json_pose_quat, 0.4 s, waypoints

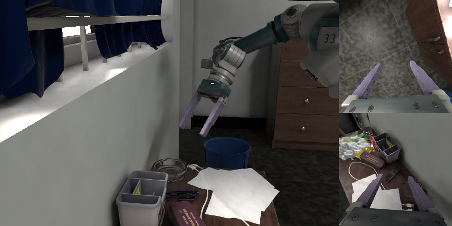R 428 -210 177, 65 5 -76, 7 -100 0, 70. L 299 306 131, 3 -1 -100, 39 -92 2, 80. Camera 967 415 465, -57 -77 -29, -80 59 0
{"right": {"position": [0.428, -0.210, 0.177], "rotation": [0.012, -0.938, -0.035, -0.345], "gripper": 0.070}, "left": {"position": [0.299, 0.306, 0.131], "rotation": [0.009, 0.980, 0.198, 0.013], "gripper": 0.080}}

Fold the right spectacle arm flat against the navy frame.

{"done": true}
